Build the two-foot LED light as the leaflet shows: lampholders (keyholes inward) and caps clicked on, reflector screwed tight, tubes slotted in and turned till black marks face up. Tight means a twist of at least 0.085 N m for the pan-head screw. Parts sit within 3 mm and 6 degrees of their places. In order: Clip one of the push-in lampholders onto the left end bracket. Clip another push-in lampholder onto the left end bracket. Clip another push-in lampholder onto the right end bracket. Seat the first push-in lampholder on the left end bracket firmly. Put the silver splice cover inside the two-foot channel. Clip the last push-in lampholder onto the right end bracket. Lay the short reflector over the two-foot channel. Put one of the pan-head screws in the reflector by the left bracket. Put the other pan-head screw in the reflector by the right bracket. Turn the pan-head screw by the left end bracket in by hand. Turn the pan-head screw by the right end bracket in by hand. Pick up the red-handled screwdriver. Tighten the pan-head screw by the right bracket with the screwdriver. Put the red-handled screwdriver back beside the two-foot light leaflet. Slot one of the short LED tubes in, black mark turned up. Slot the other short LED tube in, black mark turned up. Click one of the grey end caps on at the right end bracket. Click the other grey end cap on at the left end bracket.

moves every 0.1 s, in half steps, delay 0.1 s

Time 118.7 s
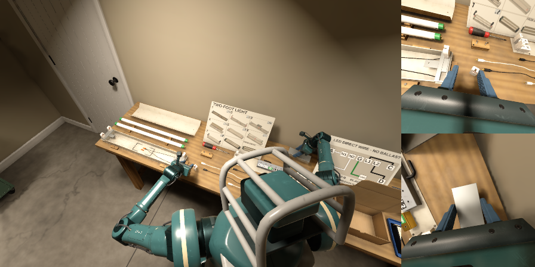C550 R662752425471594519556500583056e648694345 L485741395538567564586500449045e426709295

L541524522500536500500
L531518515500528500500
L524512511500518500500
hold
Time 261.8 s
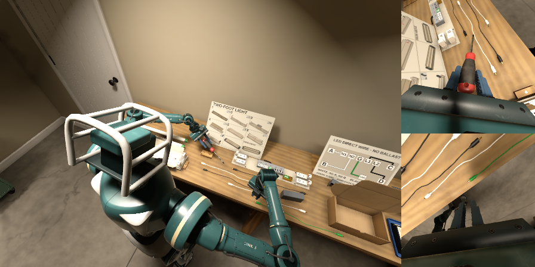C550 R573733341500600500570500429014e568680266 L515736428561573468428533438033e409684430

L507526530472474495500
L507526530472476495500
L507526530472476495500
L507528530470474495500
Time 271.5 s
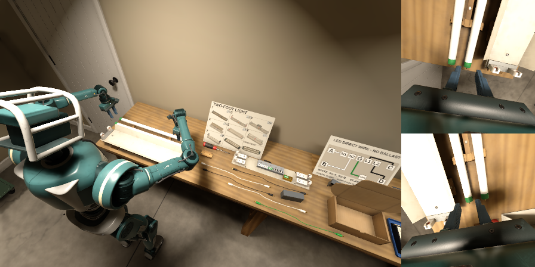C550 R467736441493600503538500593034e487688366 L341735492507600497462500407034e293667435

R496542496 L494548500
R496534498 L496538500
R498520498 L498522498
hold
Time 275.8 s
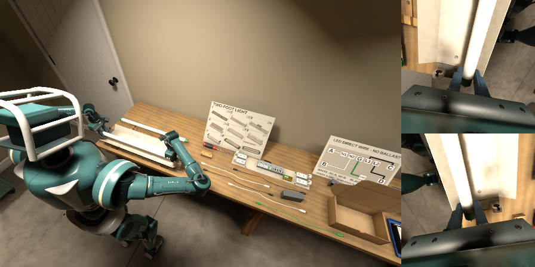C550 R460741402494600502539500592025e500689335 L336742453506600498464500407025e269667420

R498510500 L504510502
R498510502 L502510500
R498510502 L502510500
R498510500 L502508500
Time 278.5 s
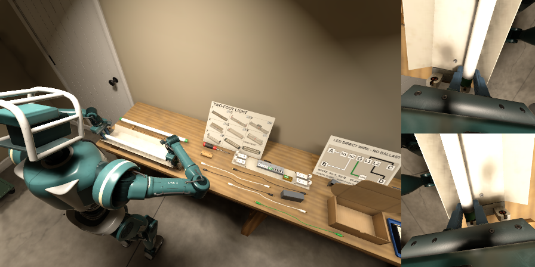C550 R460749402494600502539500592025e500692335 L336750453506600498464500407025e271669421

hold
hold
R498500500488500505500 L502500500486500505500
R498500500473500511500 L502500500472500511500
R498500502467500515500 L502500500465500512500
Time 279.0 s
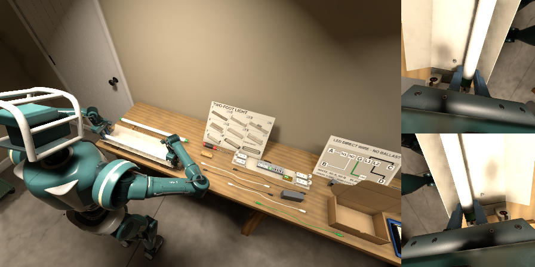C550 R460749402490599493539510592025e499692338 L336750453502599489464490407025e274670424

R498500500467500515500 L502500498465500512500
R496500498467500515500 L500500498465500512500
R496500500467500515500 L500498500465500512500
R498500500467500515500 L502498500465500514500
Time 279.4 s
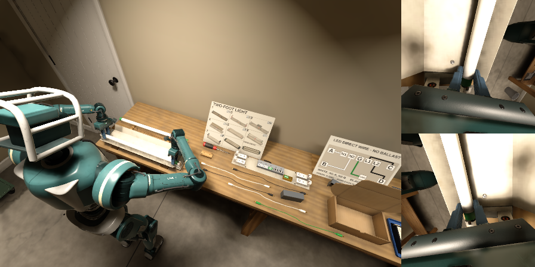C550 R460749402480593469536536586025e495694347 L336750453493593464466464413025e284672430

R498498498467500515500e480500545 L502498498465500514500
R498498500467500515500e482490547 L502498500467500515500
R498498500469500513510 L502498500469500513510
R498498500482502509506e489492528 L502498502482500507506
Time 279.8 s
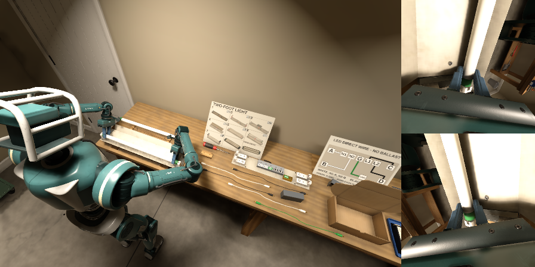C550 R459749401471581448531559575026e491694356 L336749452485581443471441424027e295676435

L502498502492500504500
hold
R500500500502500498500 L498500500502500500500
R502502502514500493500e515486487 L498502500516500495500
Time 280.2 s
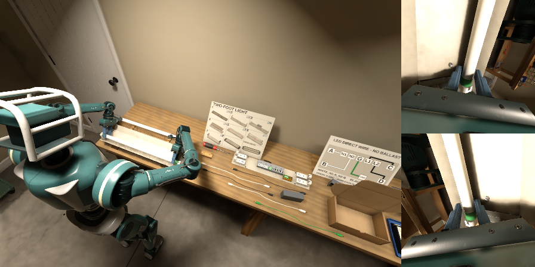C550 R459749401470579447531561573031e491693358 L336749452484579441471439426031e297677436

R502502502527500489500 L500502502528500489500
R502500500535500486500e532476459 L500500500535500486500
R500502500535500486500 L500500500535500486500
R500502502535500486500 L500500502535500486500
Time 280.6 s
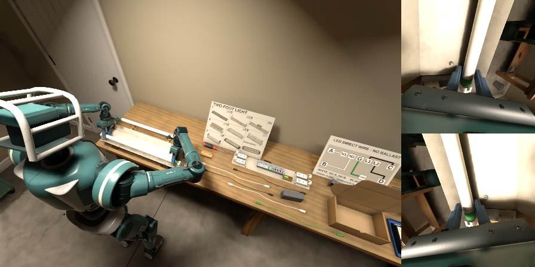C550 R459749401478591466536540584031e496688350 L336750452491591460467460415031e286673431

R500502502535500486500 L502500502535500486500
R502500502535500486500 L502500500535500488500
R502500502535500486500e514498455 L500500502535500488500
R502500502535500486500 L500502502535500486500
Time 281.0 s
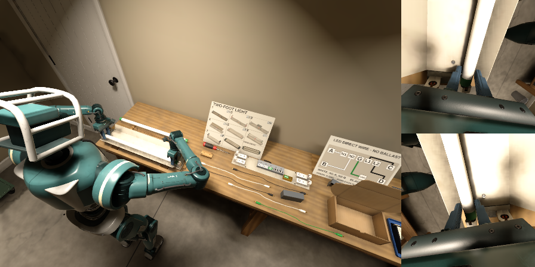C550 R460749402489599491539513591031e500687340 L336749453501599485463487408031e275670425

R502500502535498486500 L500502500535500486500
R502500502535498486500 L500502500535500486500
R500502502535500486500 L500500502535500486500
R500502502535500486500 L500500502535500486500
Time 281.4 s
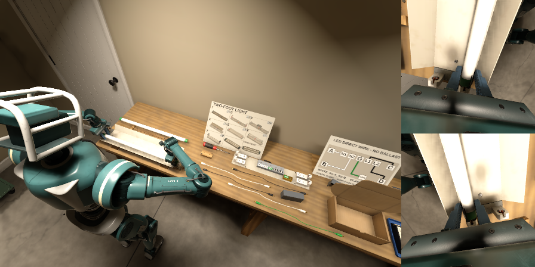C550 R460749402500599516538485591031e502686332 L336750453511599511463515408031e267670417

R500500502533500487500 L502500502533500487500
R500498502520500493500 L502500500520500491500
hold
L500500502
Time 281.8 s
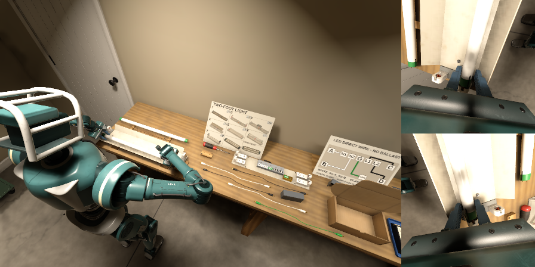C550 R460749403505595531537469588031e503686327 L336749453518595526465531412031e263670413

R500502500500500500469 L500500502500500500469
hold
R500500498
hold
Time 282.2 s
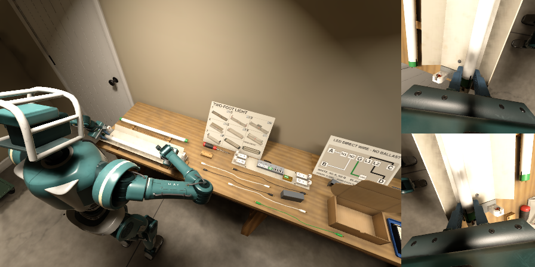C550 R460749403505595531537469588025e503686327 L337749453518595526465531412025e263670413

hold
hold
R500502498488500505500 L498502500488498505500
R500502498473500511500 L498502498475498511500e525496529
R500500498467500513500 L498500498467498515500
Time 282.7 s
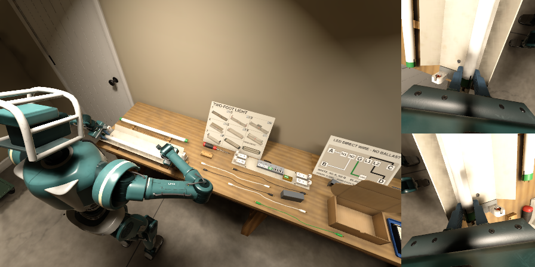C550 R460749403502597523538478590025e502686329 L336749453514597518464522409025e265669415

R500500498467500513500 L498500500469500515500
R500500498469500513500 L498500500469500513500
R500498498469500513500 L498500500469500513500
R500498498469500513500 L498500500469500513500
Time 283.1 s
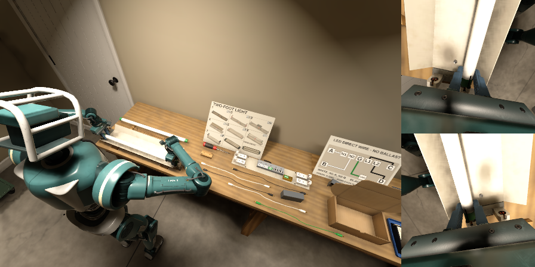C550 R459749402492600499538504592025e501687337 L336750453505600494463496407025e272670422

R500498498469502513500 L498500500469500515500
R500498498469502513500 L500498500469500515500
R500498500469500513500 L500498500471500515500
R500500500469500513500 L498500502471500513500
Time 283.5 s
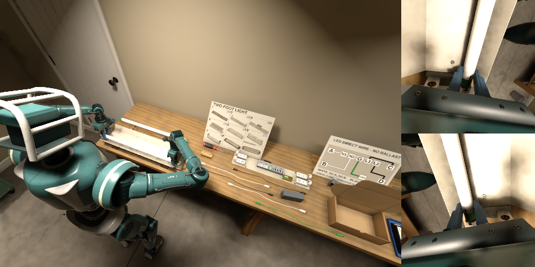C550 R459749402482596476537529588025e498688345 L336749452496596471465471411025e281671429

R500500500473502511500 L500500502473500513500
R500498500484500507500 L500500502484500507500
R500498500494500502500 L500500502494500504500
R500500500
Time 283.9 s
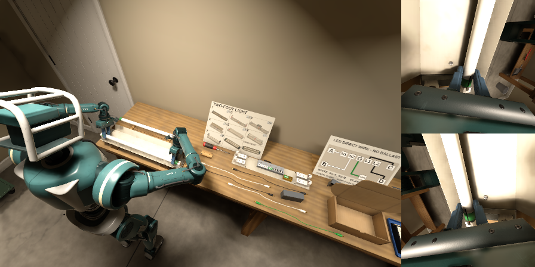C550 R459749401477590464535542584025e496689350 L336749452491590458467458416025e286673432

hold
R500500500500500500510 L500500502502500502510
R500500500500500500509 L500500502502500502509
L500500500
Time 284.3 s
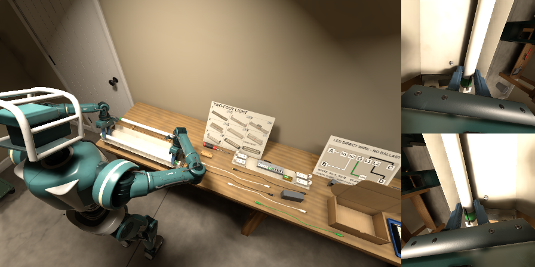C550 R459749401477590464535543584035e496690350 L336749453491591459467458415034e287673432

L500502498500500500500
R502496502 L500496502
R506476510 L501474512e504484504
R511456525504500498500 L505450526502500498500
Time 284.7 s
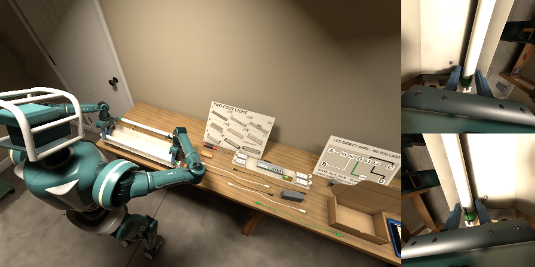C550 R460747402477590464535542584034e496689351 L336747453491591459467458415034e287672432

R516456547514500495500 L510440546510500494500
R519470567525500489500 L511444565520500491500
R519486577531500487500 L513468575531500487500
R516496581535500486500 L512494581537500486500
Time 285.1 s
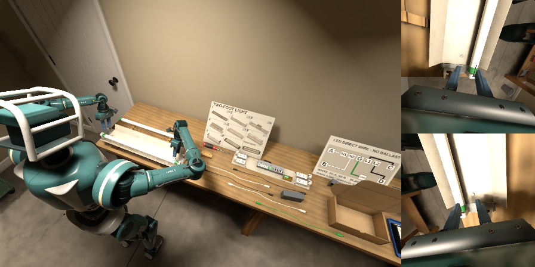C550 R464740415483596478537527589034e495685355 L339736466497596472465473410034e287667433

R514500581537498486500 L512510583537502486500
R514500581537498484500 L512514583537500486500
R515498579537500484500 L514514583537500486500
R515498579537500486500 L514514583539500486500
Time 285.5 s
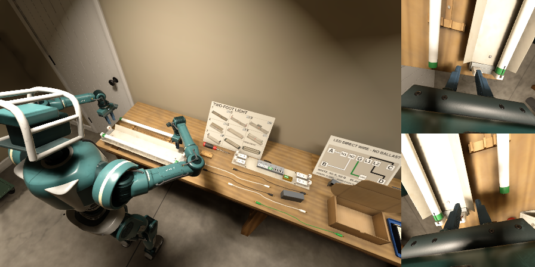C550 R467740432494600504538498592034e494684358 L341739483507600498463501407034e286668432

R515506577537498486500 L512516581537500486500e502506500
R515514573535498486500 L513522575535500486500
R510522556527500489500 L509528558528500489500
R508524538518500493500 L506528542520500493500
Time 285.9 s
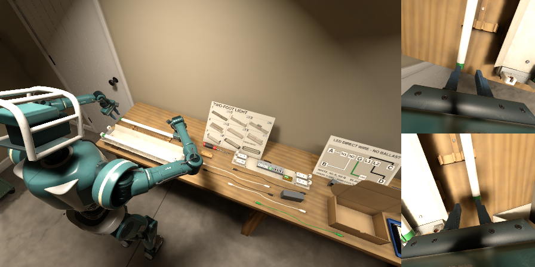C550 R470742447504596527536473589034e492686360 L343743499516596522464526410034e287670433

R505516518510500496500 L503518520510500496500
R502506506 L502506506504500498500
hold
hold
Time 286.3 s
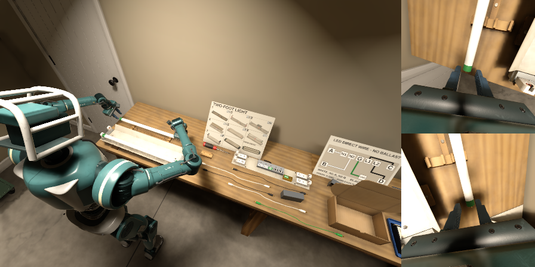C550 R470744449505595532536469588034e491687361 L344745502518595526464531412034e288672433

R504522506 L506524504
R507544514 L512544509
R507554518500502500500 L514552511498500498500
R505552518 L512550511
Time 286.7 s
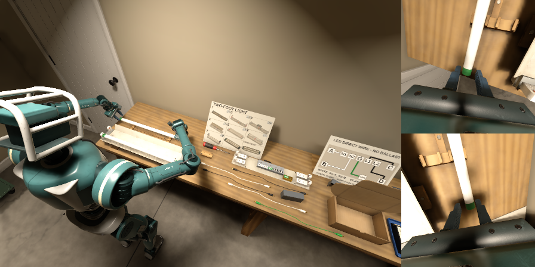C550 R471751452505595531536469588034e488690363 L346752503518595526464531412034e292675434

R505542514 L510542510
R502534510 L508534508
R502520506500500500500 L506518506
L502506502
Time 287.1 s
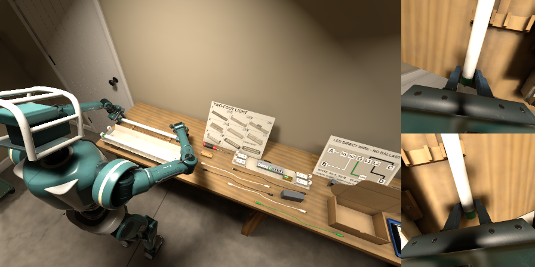C550 R472759454505595531536469588034e485693365 L347759505518595525464531412034e296679435

hold
R500498500500500500466 L498500500500498500466
hold
R500500500
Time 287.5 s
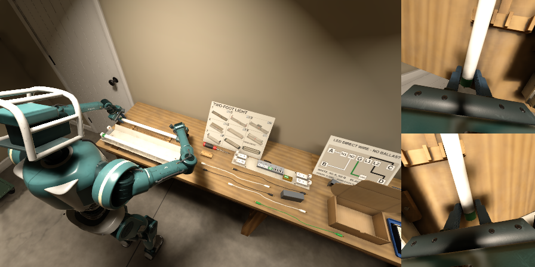C550 R472759454505595531536469588026e485693365 L347759505518595526465531411026e296679435

hold
hold
hold
R500472500 L500472500
R500442500 L500442500
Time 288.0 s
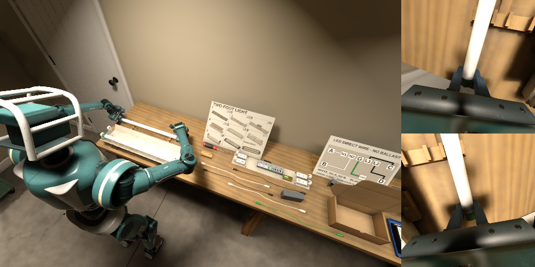C550 R472757454505595531536469588025e486692365 L347758505518595526465531411025e296678435

R500418498 L500416498
R499416488 L499414488
R498430458 L496428456500502500500
R493454422 L493454422
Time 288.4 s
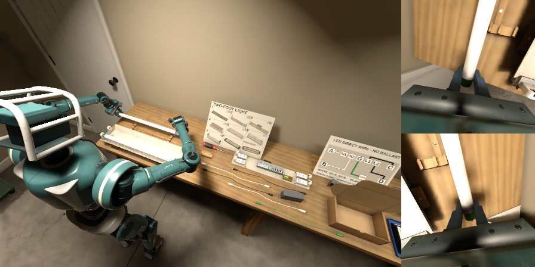C550 R471740451506595531536469588025e491685361 L347741501518595526465531412025e288671433

R492478398 L492478398e437476467
R491494391 L491494391
R488506401 L488506401498502500500
R486510415 L486510415
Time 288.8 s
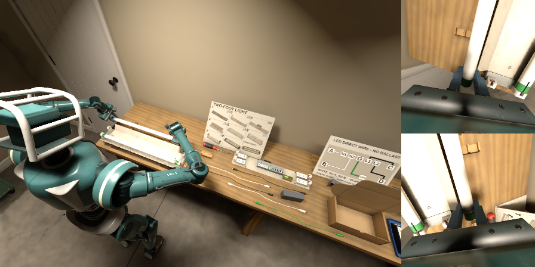C550 R469738429506595532536468588025e500684344 L345738480518595527465532412025e275667425

R485514437 L485516435
R486516453 L486516453
R491512476 L491512476
hold
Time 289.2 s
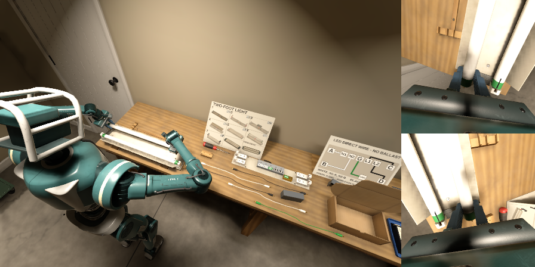C550 R466740419506595531537469588025e502684337 L343741470518595527465532412025e270668421

L500502498
hold
hold
R500504502 L502502502
R502508502 L502506504
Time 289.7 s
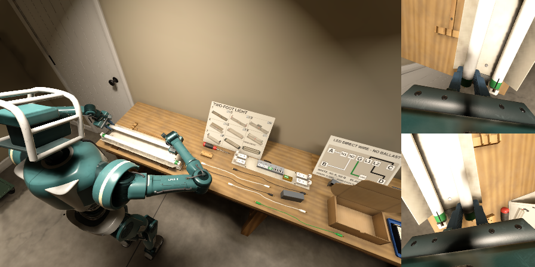C550 R467740419505595531536469588025e502684337 L342741470518595527465531412025e270668421

R502510502 L502510502
R502508500 L500510500
R500508500 L500508500
R500510500 L500508500
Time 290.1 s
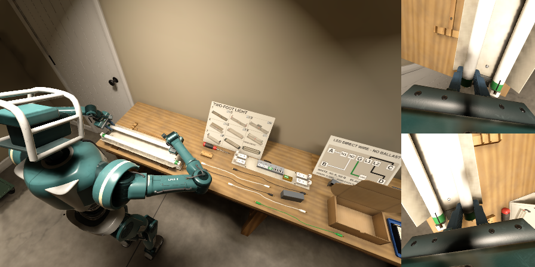C550 R467742419506595531537469588025e502685337 L343743470518595527465531412025e271668421

R500510500 L500510500
R500510500 L500510500
R500508500 L500508500
R500508500 L500508498
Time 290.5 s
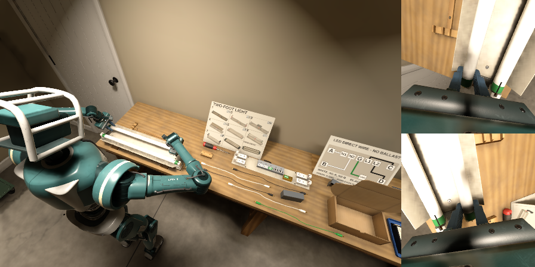C550 R467745419505595531537469588025e501686337 L343745470518595526465531412025e271669422

hold
R500502500
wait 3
R500500500 L500500500
R500504500 L500502500
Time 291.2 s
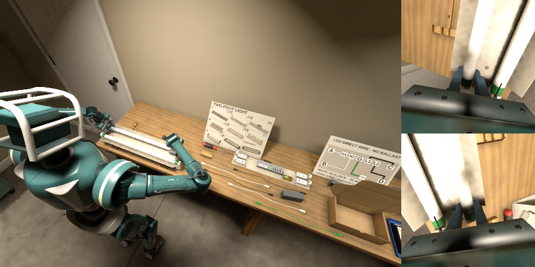C550 R467745419505595531537469588025e501686337 L343746470518595527465531412025e271669422

R500508500 L500506500
R502512500 L500510500
R500512500 L500512500
R500512500 L500512500
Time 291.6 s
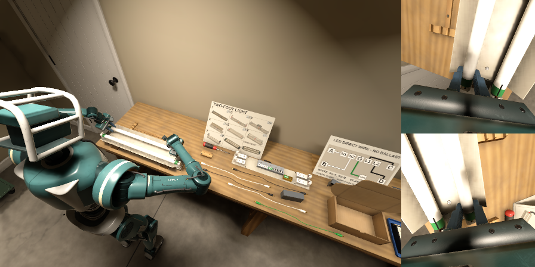C550 R467748419505595531537469588025e501687337 L343748470518595527465531412025e271670422

R500512500 L500512500
R502512500 L500512500
R502510500 L500510500
R500500500 L500498500
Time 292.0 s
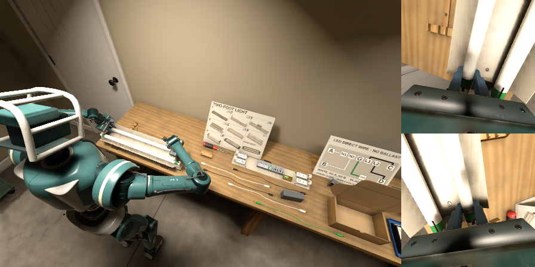C550 R467749419505595531537469588025e501688337 L343750470518595527465532412025e272671422

hold
L500498500
hold
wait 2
R502500500488500505500 L500500500486502505500
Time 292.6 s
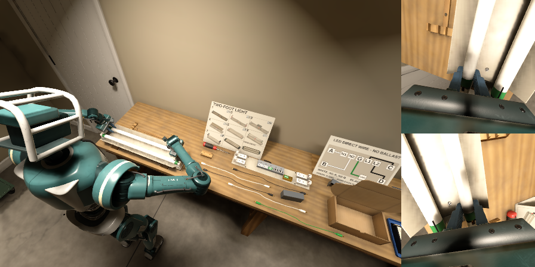C550 R467749419505595531537469588025e501688337 L343750470518595526465531412025e272671422

R502500498475500511500 L498500498473502511500
R502500500471500513500 L498500498467502513500
R500500498471500513500 L498500498469502513500
R500500498469500513500 L498500498469502513500
